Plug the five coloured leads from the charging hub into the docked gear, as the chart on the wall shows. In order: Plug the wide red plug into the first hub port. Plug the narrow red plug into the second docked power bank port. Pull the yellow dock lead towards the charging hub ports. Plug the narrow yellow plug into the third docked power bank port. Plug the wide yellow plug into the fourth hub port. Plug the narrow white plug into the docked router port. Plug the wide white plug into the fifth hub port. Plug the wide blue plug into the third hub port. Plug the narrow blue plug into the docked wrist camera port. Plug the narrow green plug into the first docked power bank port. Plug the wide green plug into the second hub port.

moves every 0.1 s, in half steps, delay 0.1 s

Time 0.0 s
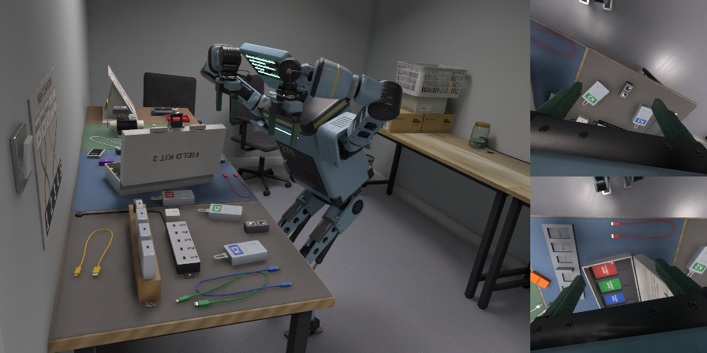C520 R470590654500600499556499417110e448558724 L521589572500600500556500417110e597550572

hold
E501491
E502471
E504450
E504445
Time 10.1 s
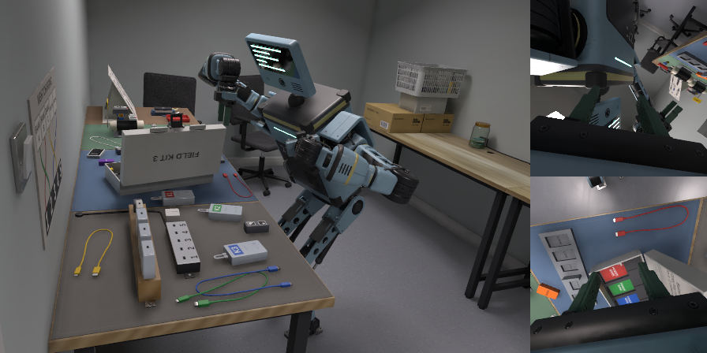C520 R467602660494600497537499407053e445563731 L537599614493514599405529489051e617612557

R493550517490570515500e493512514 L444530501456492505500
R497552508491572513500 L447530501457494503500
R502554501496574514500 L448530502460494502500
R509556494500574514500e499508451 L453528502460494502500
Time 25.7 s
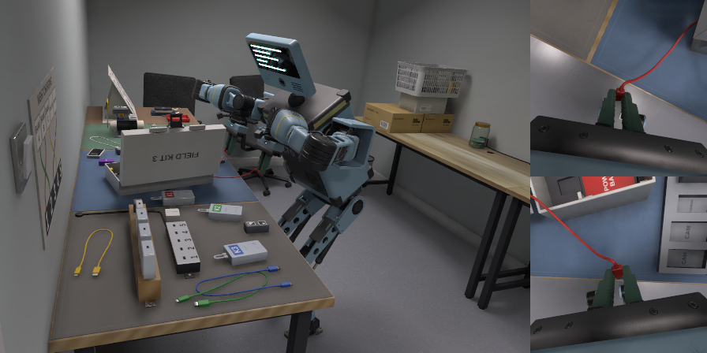C520 R474637678479597486444500583015e435586745 L509638624479597486444500583011e550592561

R527502518509500487500 L527502520509500487500
R522502514508500488500 L522502517508500488500
R518502509506500492500 L517500514506500492500
R511500505503500495500
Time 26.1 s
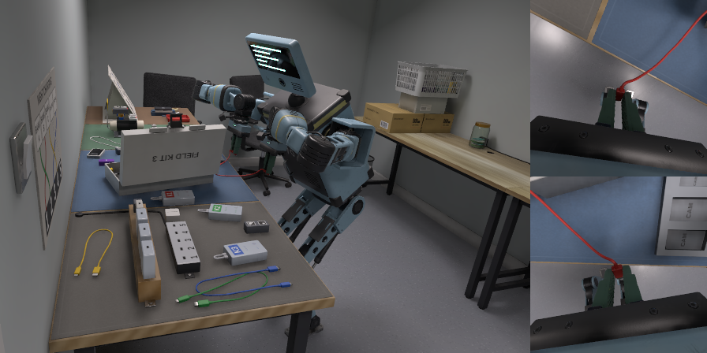C520 R480638682488599492444500583015e435587744 L515638629488599492444500583011e548593561

L503500502501500498500
hold
hold
B499501500
B491504499
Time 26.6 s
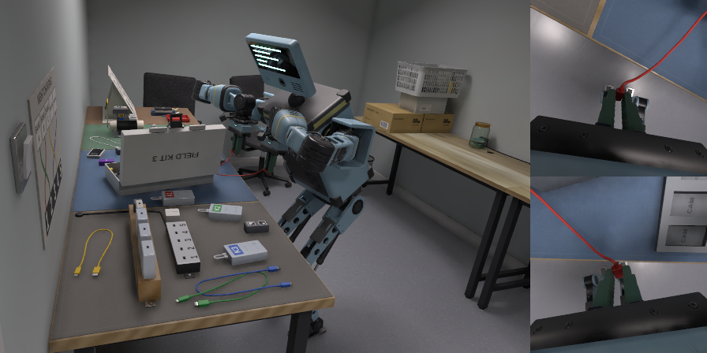C520 R481638683490599493444500583015e435587744 L516638629490599493444500583011e548593561

B478511496
B465518494
B458523493
B458523493
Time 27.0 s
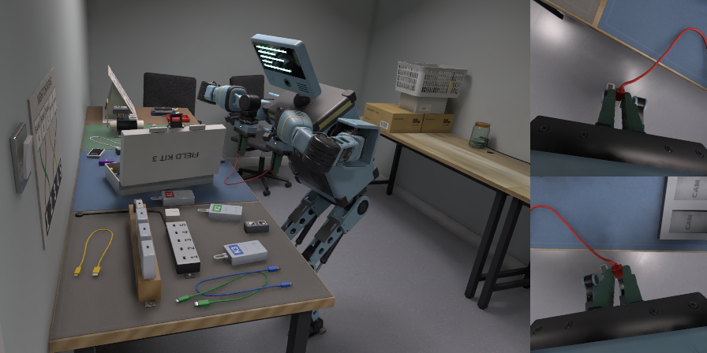C520 R489638685490599493445500584015e445587746 L524638631490599493445500583011e556593563

B465518494
B479511497
hold
hold
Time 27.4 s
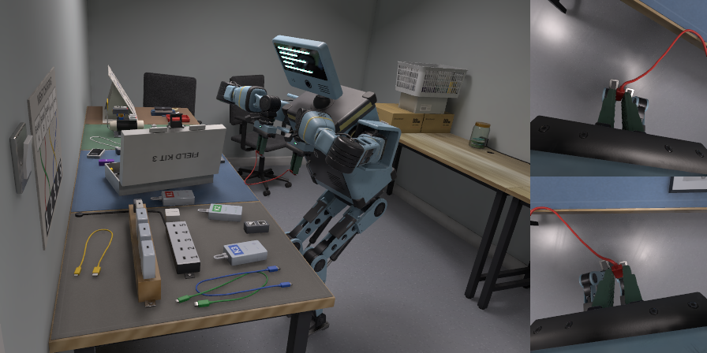C520 R508637688489599493446500584015e463587750 L541638633489599493446500584011e571593565

hold
hold
hold
hold
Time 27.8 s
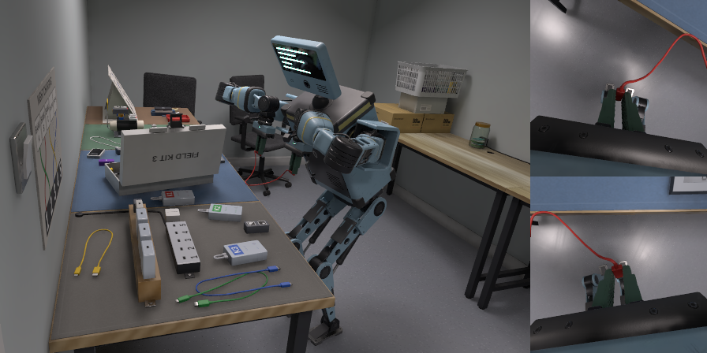C520 R506638687490599493446500584015e462587750 L540638633490599494446500584011e571593564

hold
hold
hold
R494470487497500505500 L495470490496500507500
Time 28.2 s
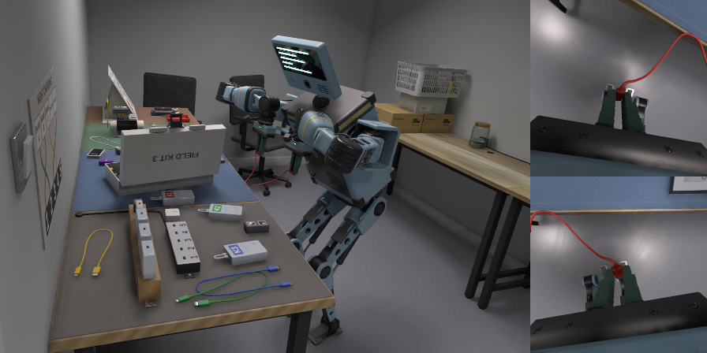C520 R506638687490599493446500584015e463587750 L540638633489599494446500584011e571593564

R489438472493500512500 L487438480493500512500
R490426468492500514500 L484426476492500514500e529434499
R489428469492500514500 L484428476492500514500e531432503
R487430471492500514500 L485430479492500514500e527448503
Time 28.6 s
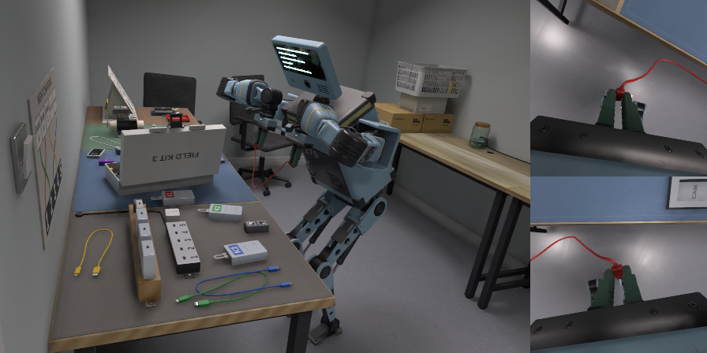C520 R505627683483598489446500584015e464581747 L538627630482598489446500584011e574585564

R487430468490500515500 L483430478492500514500e524458503
R487428468490500515500 L484428476492500514500
R489432469492500514500 L486432477492500514500
R493460481 L491458488
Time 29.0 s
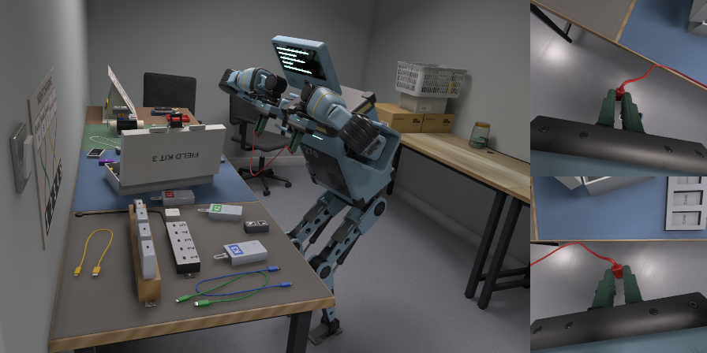C520 R502611676472595482446500584015e467571743 L534611624472595483446499584011e580575565

L498486496498500503500
hold
R500500500
R496496500499500502500 L496498495
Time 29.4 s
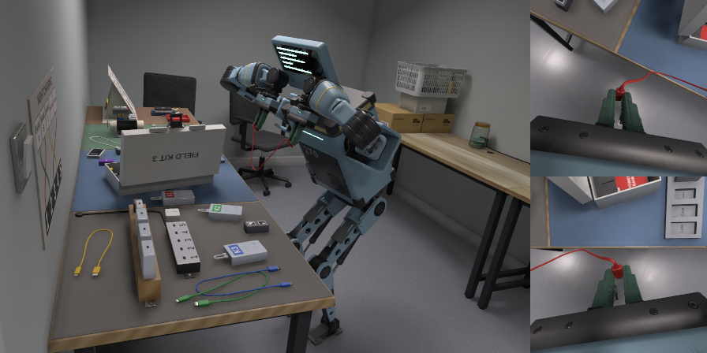C520 R501606673470593481446500584015e468569742 L533606623469593481446499584011e581573565

R471478494497500505500 L479480477497500505500
R446458488495500508500 L462458460495500508500
R435448483493500512500e505490522 L455448451494498510500
R437450484493500512500 L457452452493498512500
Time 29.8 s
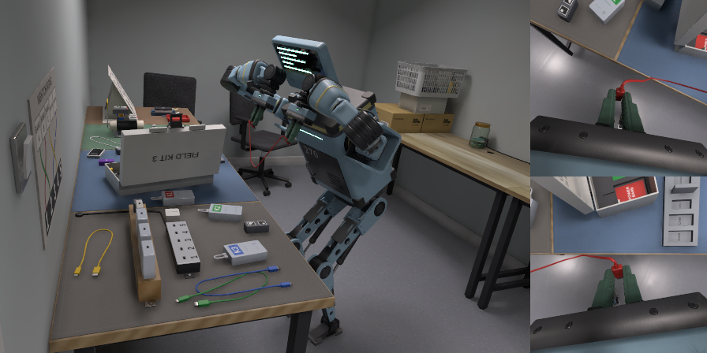C520 R495601672467592478446500584015e468569744 L529601618466592479447499584011e583573565

R461468490 L474470470
R488490497 L492490490
R500500500501500503500
L500500500
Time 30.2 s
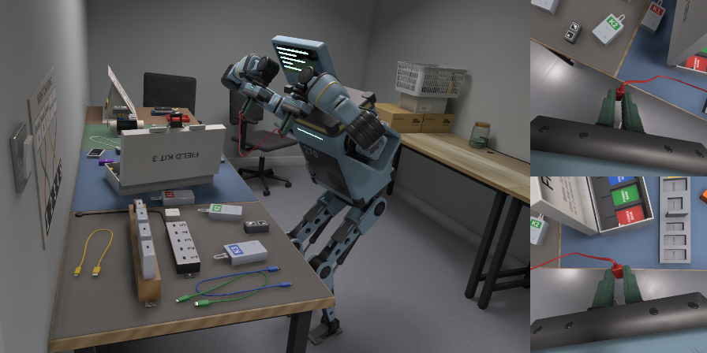C520 R486594670462589475446500584015e469567746 L523595611462589476446499584011e584572564

hold
hold
B501501500
B501504499
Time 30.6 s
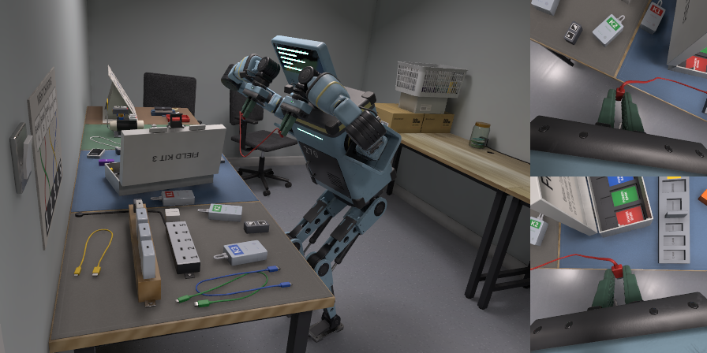C520 R487595670461589476446499584015e469567746 L523595611461589476446499584011e584572564

B502506498
B503509498
B503512498
B504515497
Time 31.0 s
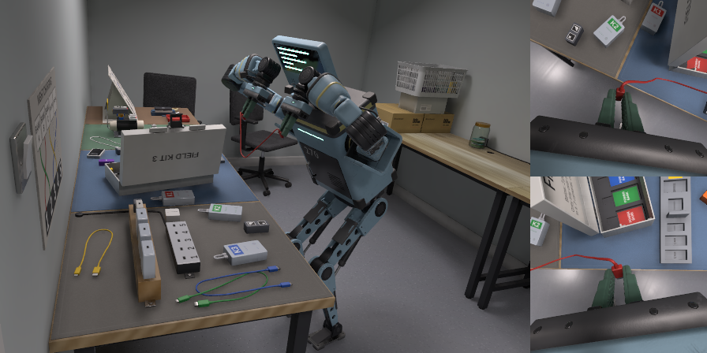C520 R487595668461589476447500585015e470567744 L523595609461589476446499584011e584572562

B505517496
B505519495
B506521495
B507523495
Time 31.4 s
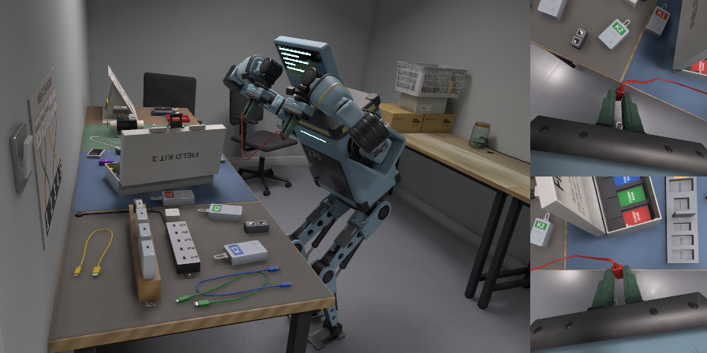C520 R489595662461589476448500585015e473567738 L524595603461589476447499585011e585572555

B507525494
B507527493
B508529493
B509531493
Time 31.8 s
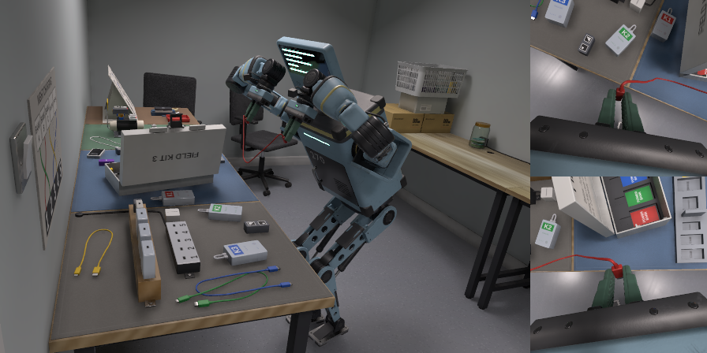C520 R491595653461589477449500586015e477567730 L526595593461589477449499586011e585572544

B510533493
B510534492
B510535492
B510536492
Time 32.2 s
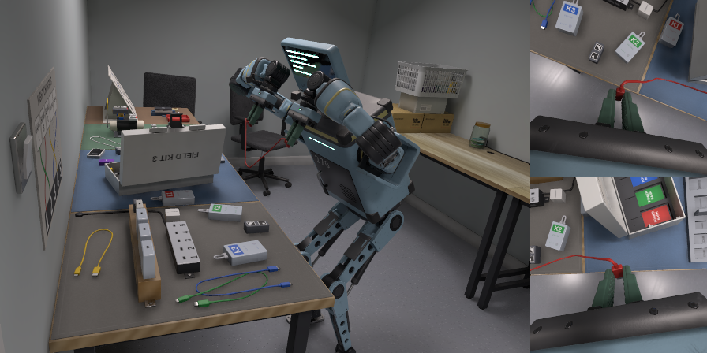C520 R494595641460589478451500587015e481567718 L527595580460589478451499587011e586572530

B510538491
B511539491
B511539491
B511539491
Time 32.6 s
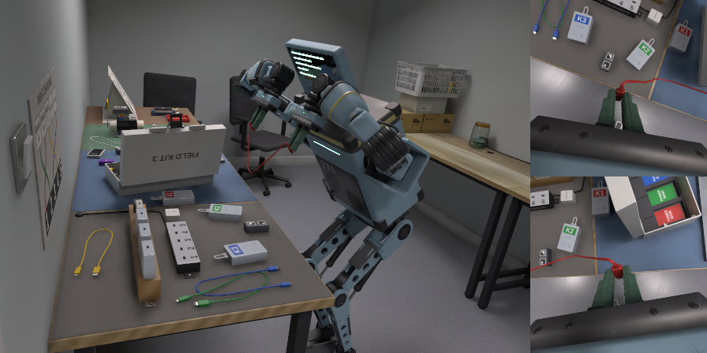C520 R498595627459589479453500588015e487567704 L529595566460589479453499588011e586572514

B511539491
B511539491
B512539491
B512539491
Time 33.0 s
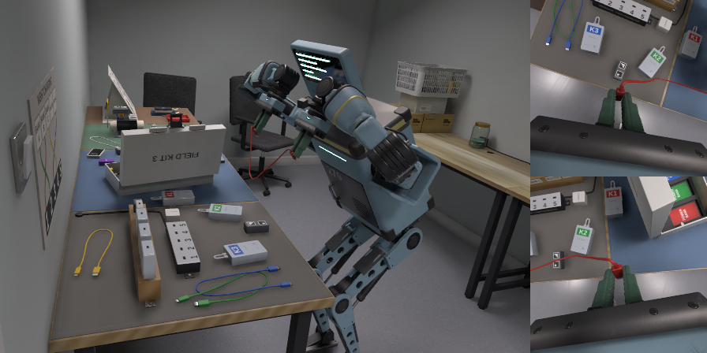C520 R501595612459589480456500590015e492567690 L531595550459589480455499590011e586572497

B511539491
B510538491
B510537491
B510536492
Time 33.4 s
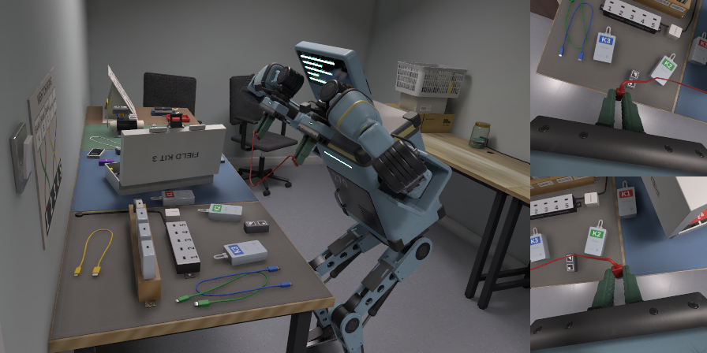C520 R503595598458589481458500591015e497567676 L531595535459589481458499591011e585572480

B510535492
B510534492
B510533492
B509531493
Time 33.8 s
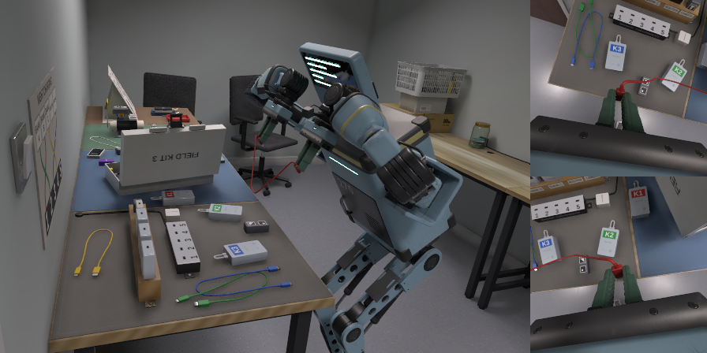C520 R505595585458589482461500592015e501567663 L532595521458589483460499592011e584572465

B508529493
B508527494
B507525494
B506523495
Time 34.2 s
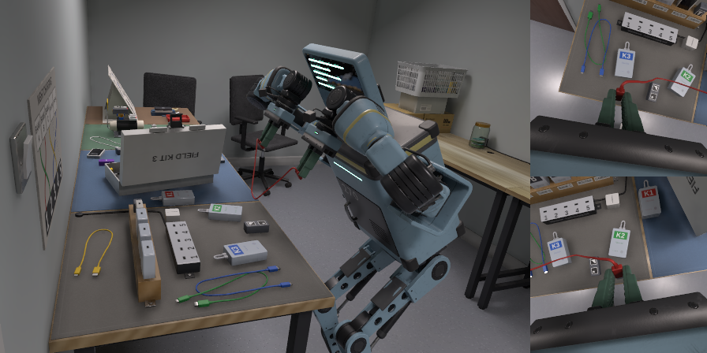C520 R507595574457589483463500593015e504567652 L532595509458589483462499593011e583572452

B506521495
B506519495
B505516496
B503513497
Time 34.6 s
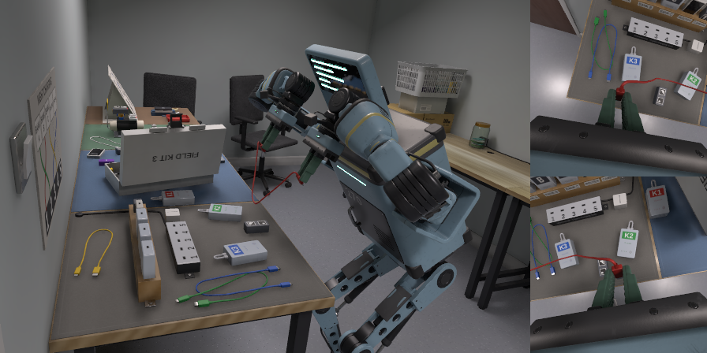C520 R508595566457589484464499593015e506567644 L532595501457589484464499593011e582572443

B503511498
B502509498
B502506498
B501504499
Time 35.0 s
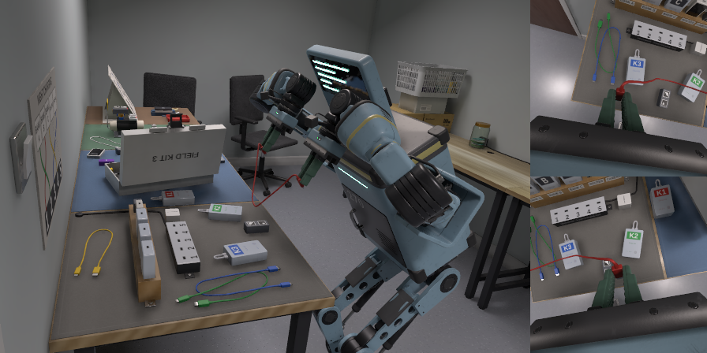C520 R508595561457589484465500594015e507567640 L532595496457589484464499593011e581572438

hold
hold
hold
hold
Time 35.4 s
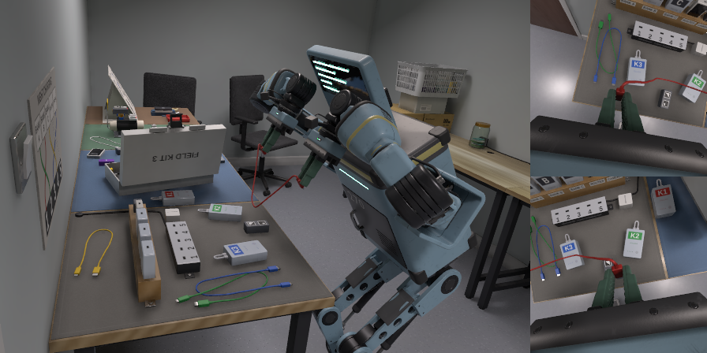C520 R508595560457589484465500594015e507567639 L532595496457589485465499594011e581572437

hold
hold
R479502486493498508500 L469504493496500511500
R458504474485498518500 L435506487491500524500
R451506470483498524500 L424508485489500530500
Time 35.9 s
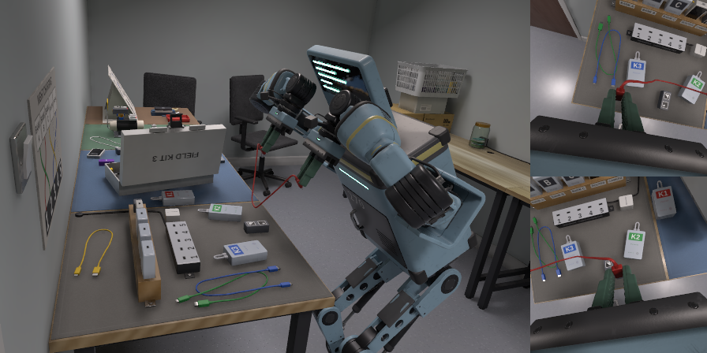C520 R507595559455588482464501593015e507568639 L529595495454587483465499594011e581573437

R453506470482500527500 L433506486488500532500
R456506474485500531500 L439506486488502532500
R459506477487502531500 L441506487488502532500
R460508481490502533500 L438506488488500532500e494514498
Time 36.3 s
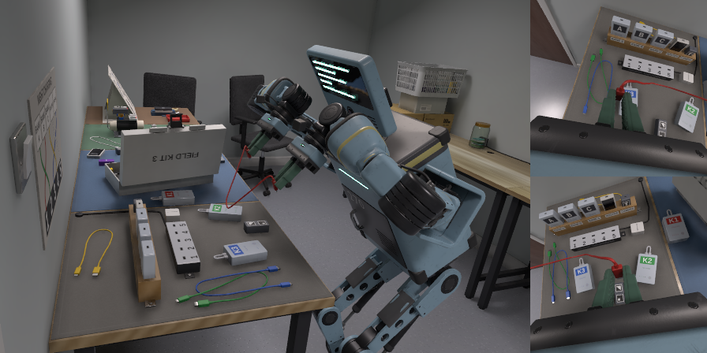C520 R496596553439574472463505593015e505572639 L514597492436573477465500594011e579577437

R459508483494502534500 L438506488489500530500
R459508485497504533500 L438506488490500526500
R463508485497504526500e495506485 L441506487492500523500
R478506490499502515500e498500493 L464504493495500515500
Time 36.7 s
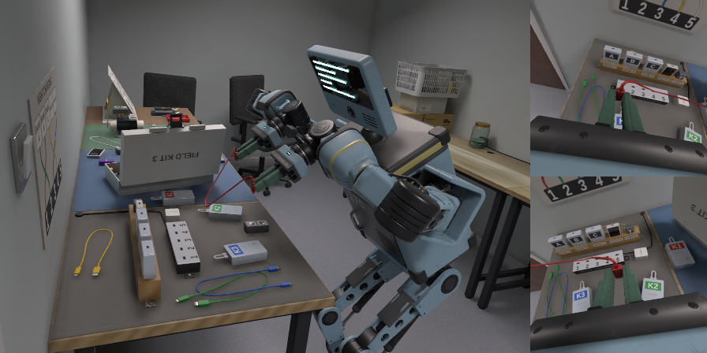C520 R487598549422555470465502594015e503575637 L500598489422556471465500594011e577581437

L488500498
hold
hold
hold
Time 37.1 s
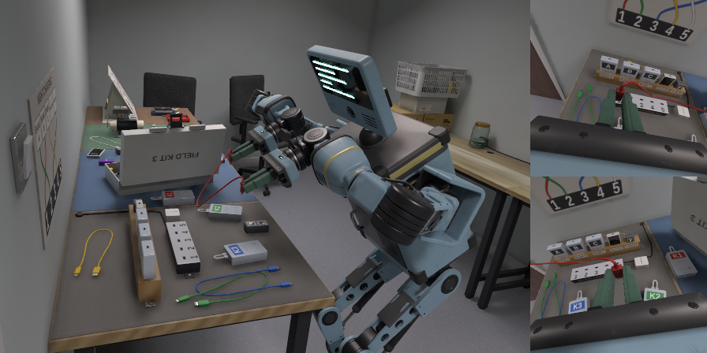C520 R484599547419550470465500594015e503575636 L496599488419550470465500594011e575583437

R492524493 L469516497
R485548484 L438532495
R480560480 L419544494e470522517
R482560481499498502500 L417544493
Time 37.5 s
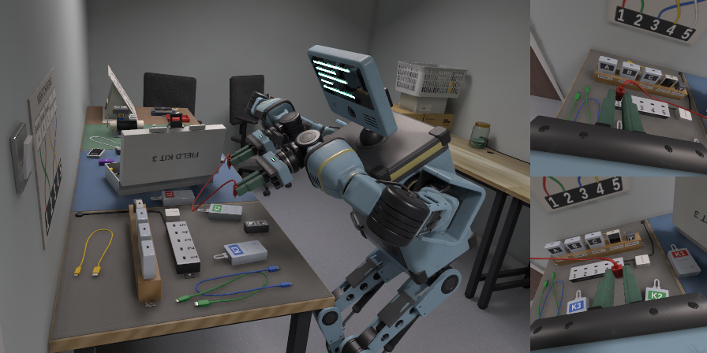C520 R483603546419550470465500594015e502578635 L489602487419550470465500594011e573585438

R485558482 L418542496
R485558482e490526486 L417544495
R482562481 L415542493500500500500
R482566479500498500500 L417540489
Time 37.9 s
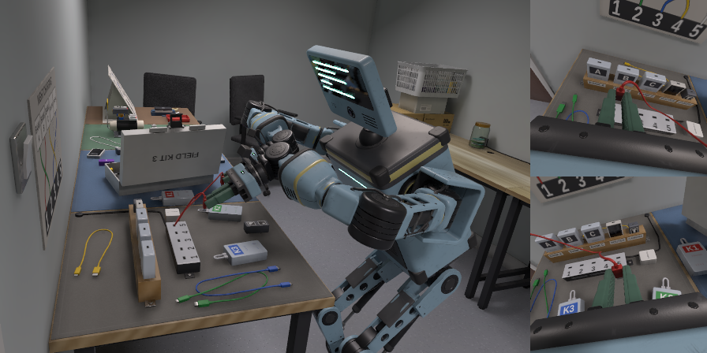C520 R479616542419550469465500594015e499584631 L471612486419550469465500594011e565591444

R482564479 L424532487e469520531
R483556481 L431524486e474508531
R491532488 L427514478502500501500
R499510497 L418508473
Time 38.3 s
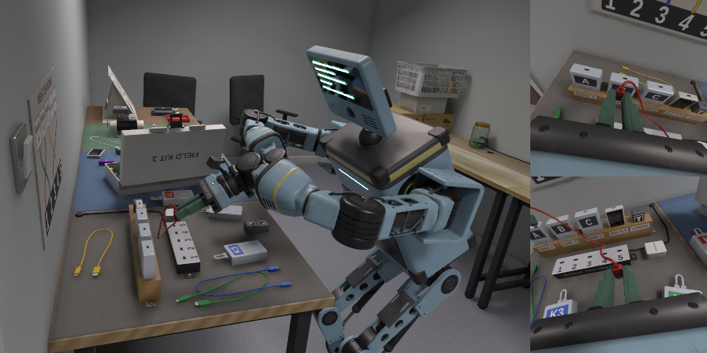C520 R475630537419550469464500593015e497592627 L454619483419551469465501594011e558595451

L429506474
L447500481
L472496490
hold
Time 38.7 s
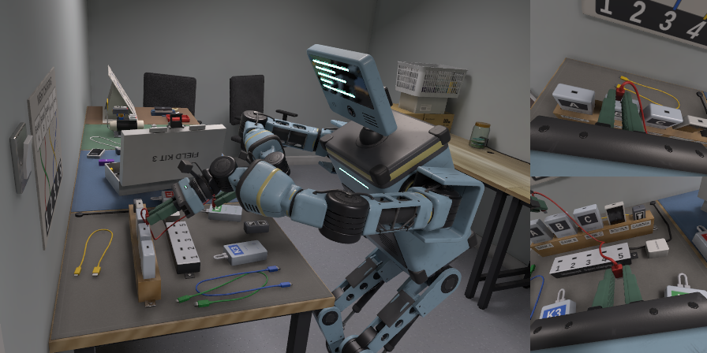C520 R475631537419550469464500593015e497593627 L439621477419551469465500593011e552597459

hold
hold
hold
L499502504
L499504508
